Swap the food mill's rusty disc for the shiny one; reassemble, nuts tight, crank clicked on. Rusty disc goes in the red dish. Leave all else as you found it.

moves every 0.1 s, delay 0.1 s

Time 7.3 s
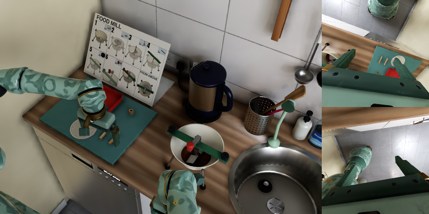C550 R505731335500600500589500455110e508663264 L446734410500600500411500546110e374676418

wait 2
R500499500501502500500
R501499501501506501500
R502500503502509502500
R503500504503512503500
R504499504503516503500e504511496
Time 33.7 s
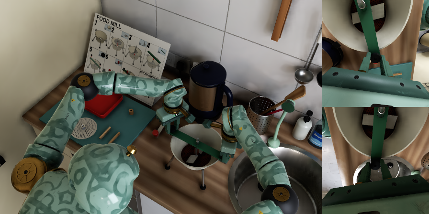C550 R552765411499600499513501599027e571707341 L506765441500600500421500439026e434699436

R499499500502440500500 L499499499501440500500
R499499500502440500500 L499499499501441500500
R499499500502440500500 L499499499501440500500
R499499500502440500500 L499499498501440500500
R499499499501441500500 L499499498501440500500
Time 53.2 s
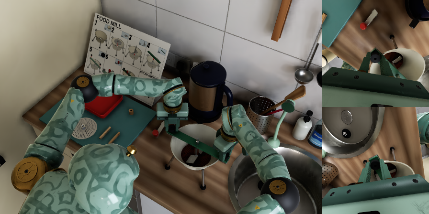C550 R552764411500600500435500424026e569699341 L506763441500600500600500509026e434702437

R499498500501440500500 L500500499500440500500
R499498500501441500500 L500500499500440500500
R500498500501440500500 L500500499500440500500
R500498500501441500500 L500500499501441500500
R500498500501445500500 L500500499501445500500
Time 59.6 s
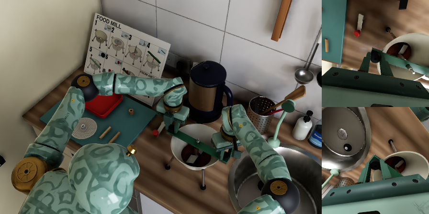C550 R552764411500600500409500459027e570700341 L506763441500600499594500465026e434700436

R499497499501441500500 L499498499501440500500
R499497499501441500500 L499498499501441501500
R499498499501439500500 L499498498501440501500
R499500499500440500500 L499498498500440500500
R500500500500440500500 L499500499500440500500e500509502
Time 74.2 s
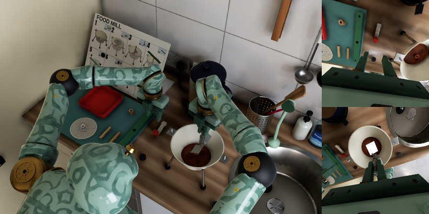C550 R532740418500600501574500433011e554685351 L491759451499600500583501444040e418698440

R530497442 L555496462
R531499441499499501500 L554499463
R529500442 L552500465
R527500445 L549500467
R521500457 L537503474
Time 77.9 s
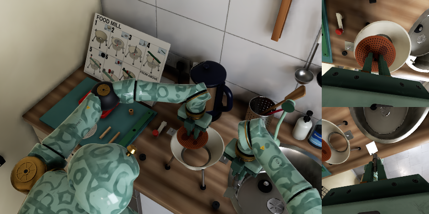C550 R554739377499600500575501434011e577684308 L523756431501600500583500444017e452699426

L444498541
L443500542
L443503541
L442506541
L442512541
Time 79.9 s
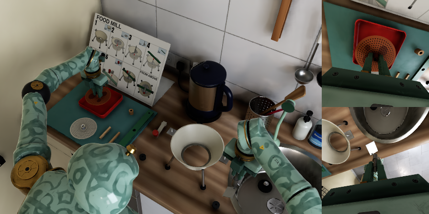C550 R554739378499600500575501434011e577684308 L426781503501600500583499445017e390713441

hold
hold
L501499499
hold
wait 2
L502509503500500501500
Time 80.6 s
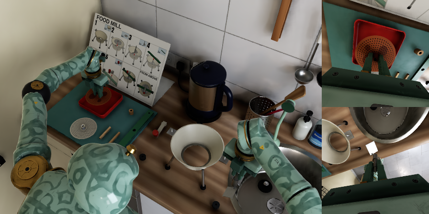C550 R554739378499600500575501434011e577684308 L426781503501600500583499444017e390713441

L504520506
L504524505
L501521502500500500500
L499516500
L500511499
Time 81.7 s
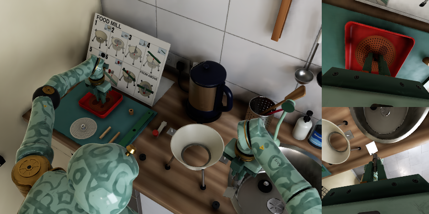C550 R554739377499600500575501434011e577684308 L427794505500600499583500444019e397720442

hold
L500498499
L500487499
L499475497
L493470483
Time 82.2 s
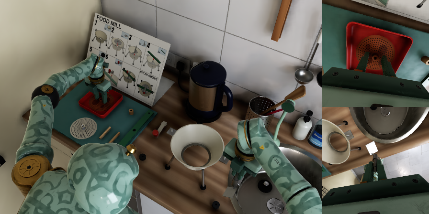C550 R554739378499600500575501434011e577684308 L427790505500600499583500444036e396719442

L486473466500500500503
L480484451
L477495442
L477501440
L479502444
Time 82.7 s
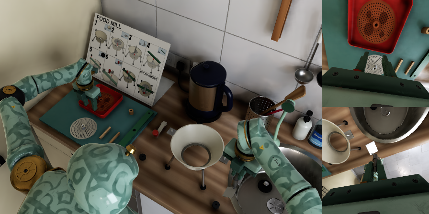C550 R554739377499600500575501434011e577684308 L419781483500600501583501444039e371711434

L484501456
L489501469
L494501484
L497500494
hold
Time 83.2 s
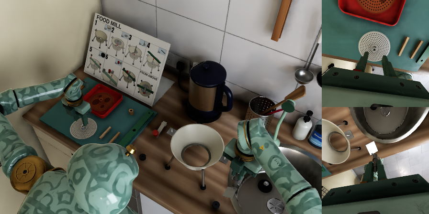C550 R554739377499600500575501434011e577684308 L412782466500600500583500444039e355714424

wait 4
L499500500
hold
hold
hold
L500508502
L500517504
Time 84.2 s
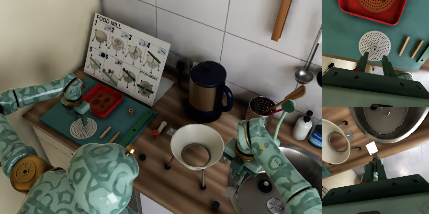C550 R554739377499600500575501434011e577684308 L412782466500600500583500444039e355714423

L499523504
L500523503
L500519501
L500512500501500499500
L499506500
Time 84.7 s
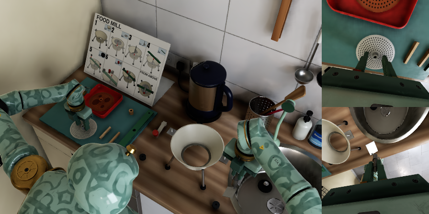C550 R554739378499600500575501434011e577684308 L412793468499600499583500444039e357716426

hold
L500500499
L500500499500500500461
L500500500
hold
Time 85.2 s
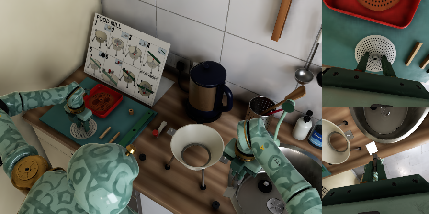C550 R554739377499600500575501434011e577684308 L412795468500600500583500444021e357717426

hold
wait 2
L500486500
L502472499
L514462494
L529460489e510486509
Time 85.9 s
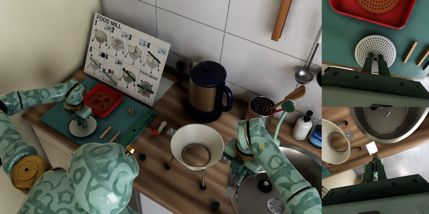C550 R554739378499600500575501434011e577684308 L412789468500600500583500444017e356716425

Re498498499 L545465484e523482516
L556473481
L559478479
L559479478
L560479478
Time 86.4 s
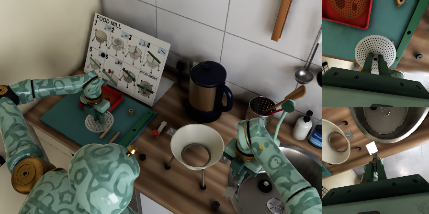C550 R554739378499600500575501434011e577683308 L436772459500600500583501444017e369708433

L561478478
L561479478
L560480478e556486508
L561482478e559487504
L561486478e558489499
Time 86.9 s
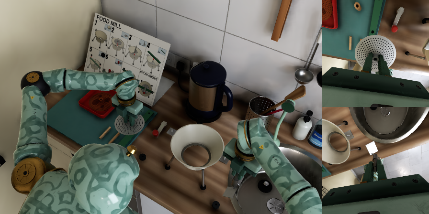C550 R554739378499600500575501434011e577683308 L468762448499600500583500444017e397700441

L562491477e560496496
L563494477e562499491
L563496477500500499500
L563499477
L562499478
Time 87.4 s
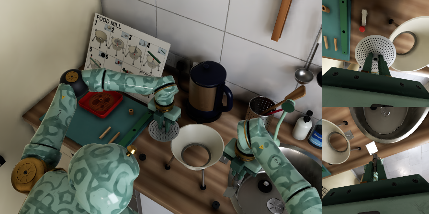C550 R554739377499600500575501434011e577683308 L502757436499600499583501444017e430697437

L558500479
L544501483
L530501489
L515500495
hold
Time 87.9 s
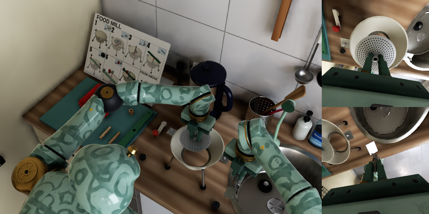C550 R554739377499600500575501434011e577683308 L528757426499600499583500444017e456700423

hold
hold
L500513500
L500527500
L500538500
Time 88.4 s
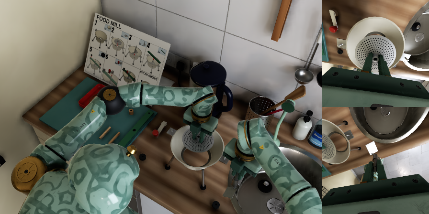C550 R554739377499600500575501434011e577683308 L529760426500600499583500444017e457701423

L499543500
L499542500500500500500
L499536500
L500526499
L500515499
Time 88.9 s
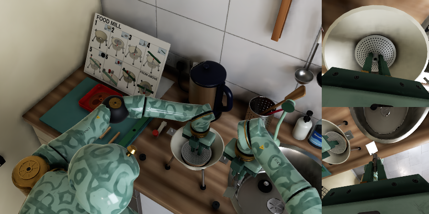C550 R554739377499600500575501434011e577683308 L529781426499600499583500444017e458714424

L499507500
hold
hold
hold
L499501500500500500519
hold
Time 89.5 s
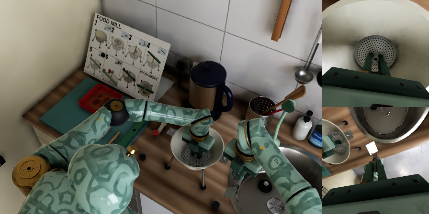C550 R554739377499600500575501434011e577683308 L529785426500600499583500444017e458716424

hold
hold
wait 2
L500493499
L500480499
L500465500
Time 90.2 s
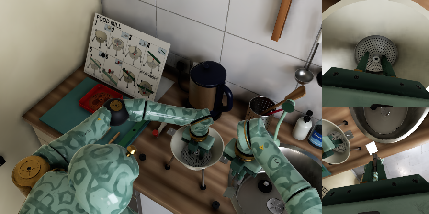C550 R554739377499600500575501434011e577683308 L529785426500600499583500444036e458716424

L500454500
R496498506 L494450502
R490496518 L484451509
R481496534 L469462518500500500503
R473497549 L454481527
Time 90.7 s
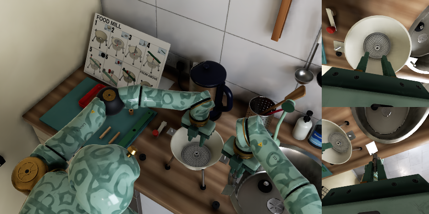C550 R553738381499600500575501434011e576683312 L527761427500600500583500444036e454702425

R469499558 L445494533499500501504
R467499561 L442499535499500501500
R468502560 L442504534
R469508557 L443510532
R474521548 L445520531500500500504
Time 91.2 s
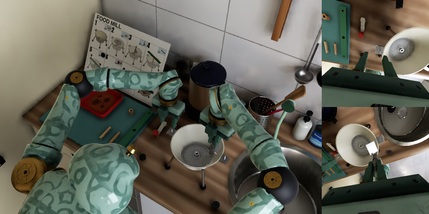C550 R537738410499600499575500434011e561682342 L499757444500600499583499444041e427697438

R483537532 L449531529
R492543517501501499500 L455539526
R498538506 L461543522
R500524500 L468539517501500501500
R500510498 L476530512
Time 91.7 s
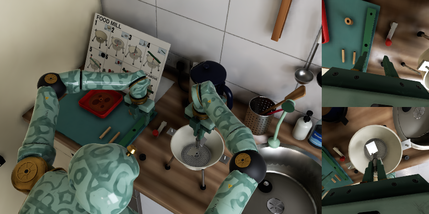C550 R529756426500600500574500433011e551693357 L474774459501600499583499444045e404706442

L486517507501500500503
L494507503
L499501500500500500500
hold
hold
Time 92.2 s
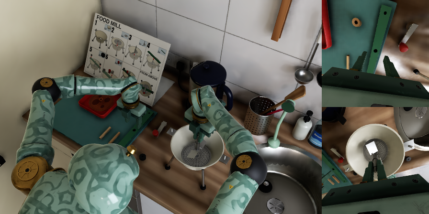C550 R529759426500600500574500433011e552695358 L467783463500600500583500444048e399710443

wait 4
L500499499
hold
hold
R500507500 L500508499
R501514500 L500517499
R501515500 L500523500
R500511499 L500523500
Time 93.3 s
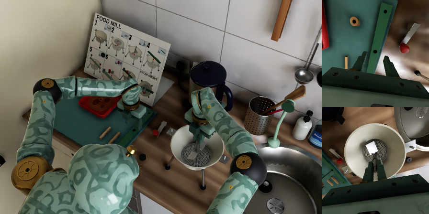C550 R529762426500600500575500433011e552697358 L467786463500600500583500444048e400712443

R499510499 L499519499
R498509499 L499513499
R498505499 L500507499
R499501499
hold
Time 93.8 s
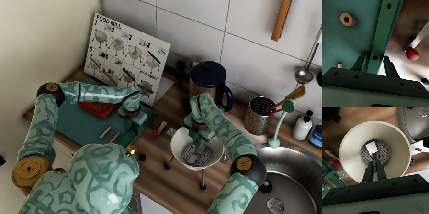C550 R529767426500600500575500433011e553700359 L467795463500600500583500444048e401717443

hold
L500501499500500500460
L500501499500500500460
L499501500500500500466
hold
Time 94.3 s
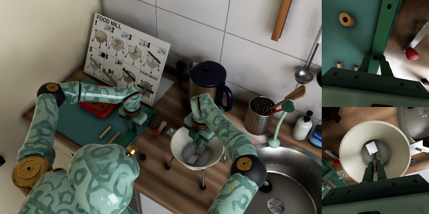C550 R529767426500600500575500433011e553700358 L467795463500600500583500444027e401717443

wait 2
R500500500499500500519 L499487500
L499471500
L500455500
R499497499 L500448499
R500485499 L500444499
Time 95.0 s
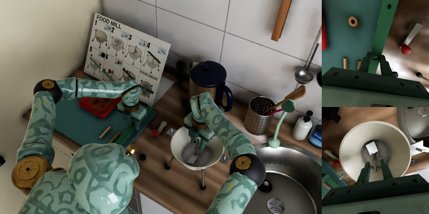C550 R529768426500600499574500433030e552700359 L467785463500600501583500444027e399711443

R500472497 L503445497499498500500
R504467484501499500500 L514448491499490500500
R510469468501497500507 L527453484500481501500
R517481450500496500500 L543469474500470501500
R521494438499496500511 L554486467500462500500
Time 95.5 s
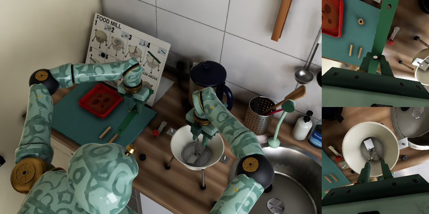C550 R530755420500600500576500435030e557691352 L473757460500600500590500457027e403698441

R522500434499495500500 L558496465501459500500
R521503435500495500514 L559499465501458500500
R518516442499496500500 L559499465501458499500
R515532453499497500500 L558500465501458499500
R509544472 L557500466500459499500
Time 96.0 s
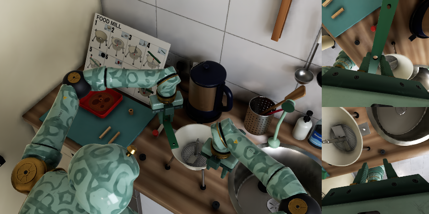C550 R542756387500600501581500441044e575689323 L503753441499600500595501531027e431698437

R504550488 L554500468500461499500
R501552496 L543500475501468499500
R499550499 L529500482501478499500
R499542500 L514499491500489499500
R499532500 L504499498
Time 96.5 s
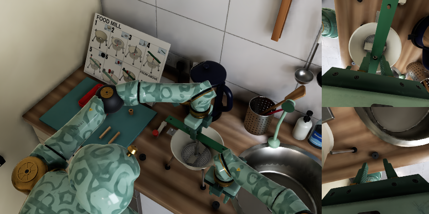C550 R544782379500600500582500442044e580703321 L528753426499600500558501581027e456701423

R499517500
hold
R500500499
hold
hold
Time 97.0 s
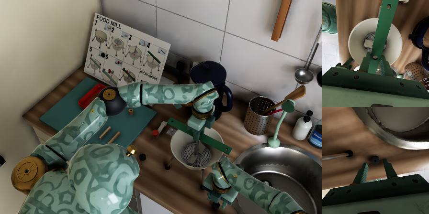C550 R544791379500600501582501443044e580708323 L529753426500600500556501583027e457701423

hold
L499500500
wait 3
L500505500
L500511499501500499500
L499515499
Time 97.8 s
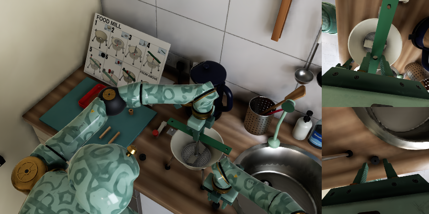C550 R544791379500600501582501443044e581708323 L529754426500600500556501583027e457702423

L499514499
L499513500
L499511499
L500511500
L500510500
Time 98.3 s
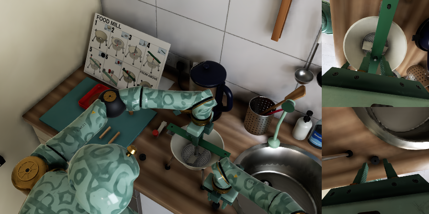C550 R544791379500600501582501443044e581708323 L529762426500600500556499583027e456706424

L499510500
L499510500
hold
L500501499
hold
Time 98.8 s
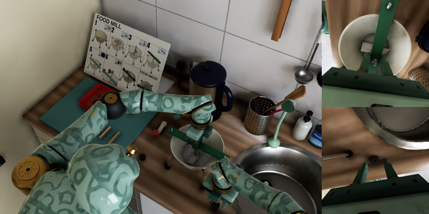C550 R544791379500600501582501443044e581708323 L529767426500600500556499583027e456709425

hold
L499501500500500500517
hold
hold
L500499499
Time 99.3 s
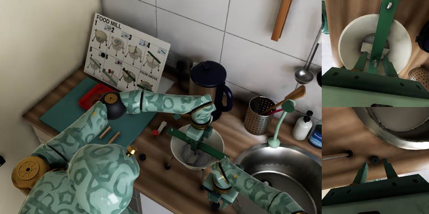C550 R544791379500600501582501443044e581708323 L529767426500600500556500583044e456709425

L500497499
L500486499
L498474500
L488466501
L475466502500499500500
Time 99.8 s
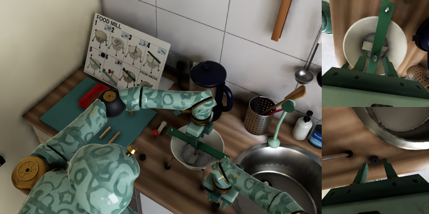C550 R544791379500600501582501443044e581708323 L528760426500600500556499583044e456706425

L457477504
L443491505499498501500
L437499506499498501500
L435501506499498501500
L436504505
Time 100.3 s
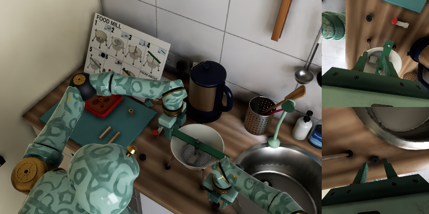C550 R544791379500600501582501443044e581708323 L502752429501600501554499584044e433699436

L439509505500499501500
L453523504500498501500
L467537502
L482546501
L493547500
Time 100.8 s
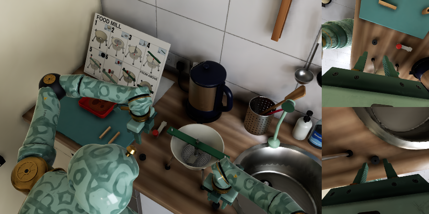C550 R544791379500600501582501443044e581708323 L478764431501600501551499586044e407705442

L497547499
L499545499
L499538499
L499528499
L500515500
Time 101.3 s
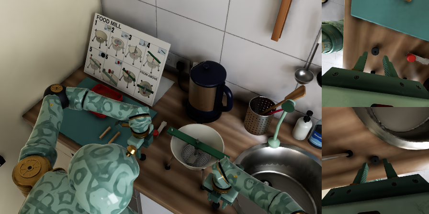C550 R544791379500600501582501443044e581708323 L477788431500600500551500586044e406719443

hold
hold
L499499499
R499501500 L499501499
R499508499 L499508500e501500500
R500515499 L500516500e502504500
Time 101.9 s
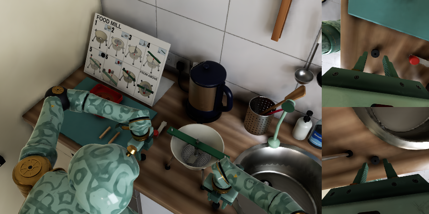C550 R544791379500600501582501443044e580708323 L477790431500600500551500586044e406721443

R500516500 L500516499e502509499
R500513500 L499513499
R500507499 L499507500500500500500
R500503499500500499500
L501500500
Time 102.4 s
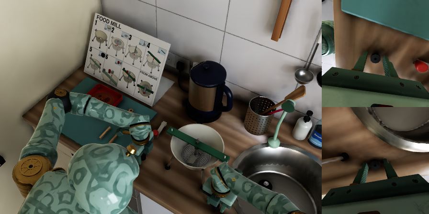C550 R544798379500600500582501443044e580712324 L476797431500600500551500586044e407724443

hold
hold
R500499500500500500460 L499499499500500500460
R500499500500500500460 L499499499500500500460
R500500500500500500473 L500499500500500500473
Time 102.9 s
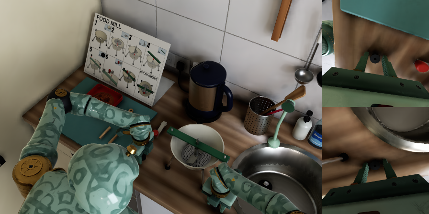C550 R544798379500600500582500443027e580712325 L477798431500600500551500586026e407724443

hold
hold
hold
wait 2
R499487499 L500488499
R499473499 L500474499
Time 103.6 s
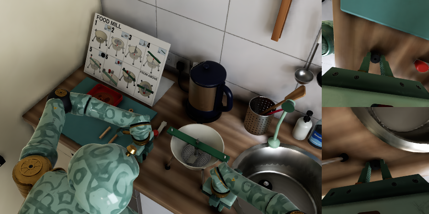C550 R544798379500600500582500443027e580712325 L477797431500600500551500586026e407724443

R499460500 L499461500
R499453500 L499454500
R499450500499500501500 L500451500
R500449501 L502450500500499500500
R502450508 L508450502500496500500
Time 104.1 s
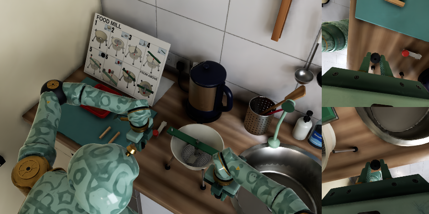C550 R544775379500600500582500443027e580701320 L477774431500600500551500586026e405714443

R505454519 L517453505500491500500
R510467536500500500500e486481521 L532466511500482501500
R515480549 L546479516500474501500e544488494
R517491554 L553491518500470500500e549495491
R516496553 L552496517501470499500
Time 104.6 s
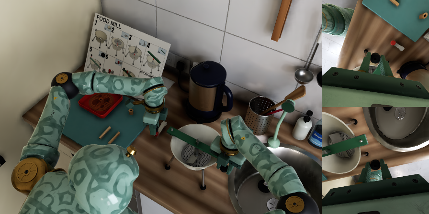C550 R549757397500600499582500442027e574690327 L492756436499600499523501597026e418703441

R512499542 L540498513501477499500
R508501528 L527500509501484499500
R505500514 L514501505501491499500
R502500504
hold
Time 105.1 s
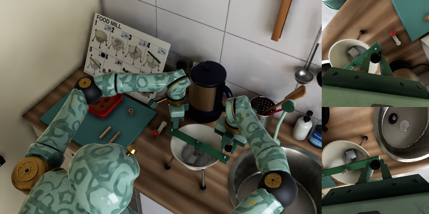C550 R554757413500600500582500442027e566692342 L509755442500600499491501600026e436703436

hold
R496506496500505500500 L496506499500497500500
R494512493500508500500 L492513499500495501500
R495514493500506500500 L492514499500496501500
R497513496500503500500 L495513499500498500500
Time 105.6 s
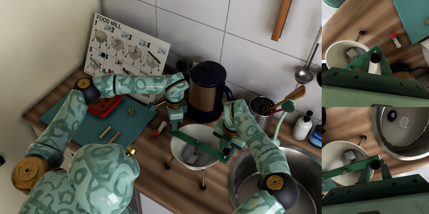C550 R552760411500600500577500437027e567693341 L506759441499600500486500599026e435705437

R498512498 L499511499
R499510499500501500500 L500510499
R500507500 L500506500
hold
hold
